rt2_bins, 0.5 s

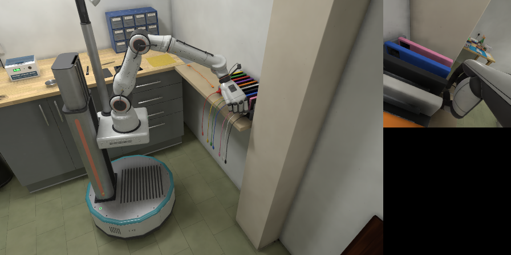R 704 -177 926, 23 2 -97, 22 -97 3, 1, tips 24 50 155, 25 81 158, 9 64 89, -14 61 79, -32 59 72. Base. Camera 241 -1273 1728, 13 78 -61, 98 -18 -1

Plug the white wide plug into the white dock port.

0 130 128 128 128 128 128 255 128 128 128 128 128 128 128 128 128 128 128 128 128 128 128 128 128 128
